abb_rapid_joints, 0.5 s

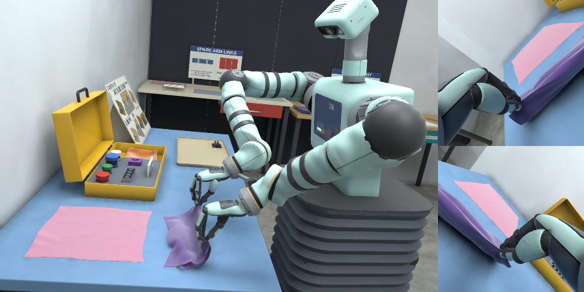R joints 105 11 -106 96 67 -98 156, 478 99 62, 30 0 -95, 95 1 30, 0, tips 13 31 105, 18 39 104, 4 40 106. L joints 84 84 -111 130 17 -65 132, 476 289 62, 30 0 -96, -96 -1 -30, 0, tips 12 -34 105, 17 -44 106, 4 -42 106. Torso joints 225. Base. Camera 585 1015 488, -15 -95 -28, -99 13 11
T_ROB_R: MoveAbsJ [104.5,10.5,-106.0,96.4,67.5,-98.3,155.9], vmax, fine, tool0;
T_ROB_R: g_MoveTo 0.0;
T_ROB_R: Set_thumb [12.7,31.1,105.3];
T_ROB_R: Set_index [18.3,39.2,104.5];
T_ROB_R: Set_middle [4.2,39.7,105.6];
T_ROB_L: MoveAbsJ [84.0,83.8,-110.9,130.3,17.5,-64.6,131.7], vmax, fine, tool0;
T_ROB_L: g_MoveTo 0.0;
T_ROB_L: Set_thumb [12.3,-33.9,105.4];
T_ROB_L: Set_index [17.1,-44.4,106.0];
T_ROB_L: Set_middle [3.8,-42.5,105.8];
Set_torso [225.1];
Set_base [0.0,0.0,0.0];

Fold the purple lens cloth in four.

T_ROB_R: MoveAbsJ [94.3,8.9,-101.4,100.7,64.4,-116.6,163.4], vmax, fine, tool0;
T_ROB_R: Set_thumb [14.2,48.7,98.8];
T_ROB_R: Set_index [16.8,31.1,101.0];
T_ROB_R: Set_middle [4.2,34.1,102.7];
T_ROB_L: MoveAbsJ [75.8,84.4,-111.2,135.4,6.9,-74.3,140.6], vmax, fine, tool0;
T_ROB_L: Set_thumb [14.5,-51.6,98.5];
T_ROB_L: Set_index [16.5,-33.2,101.6];
T_ROB_L: Set_middle [4.0,-37.1,103.1];
